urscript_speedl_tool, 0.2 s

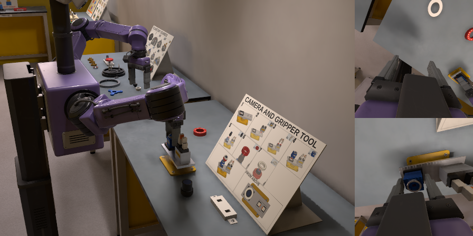R -9 638 1266, 1 100 1, 35 0 -94, 57. L -161 526 1583, 0 100 0, 77 0 -64, 80. Base. Camera 723, 0 40 92, 100 -1 0

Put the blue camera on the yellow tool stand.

speedl(in_tool([0.000, 0.000, -0.005, 0.00, 0.00, 0.00]), a=5) # right
rq_move(99) # right
speedl(in_tool([0.000, 0.000, 0.000, 0.00, 0.00, 0.00]), a=5) # left
rq_move(39) # left
set_base([0.000, 0.000, 0.00])
